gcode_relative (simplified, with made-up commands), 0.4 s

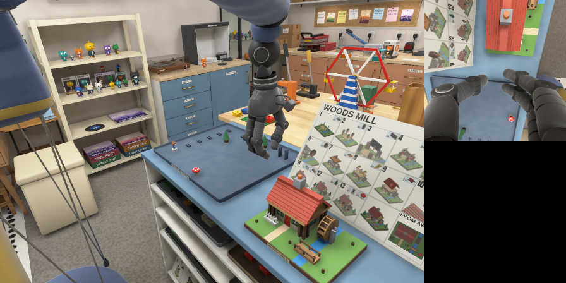R 541 -663 195, 8 -2 -100, -98 17 -8, 27, tips 0 -25 176, 15 24 178, -15 24 178. Camera -46 -1036 544, 63 64 -43, 69 -72 -7

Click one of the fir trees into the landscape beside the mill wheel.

G91 G1 X53.1 Y81.5 Z-1.1 A0.0 B1.0 C0.0 S27.1
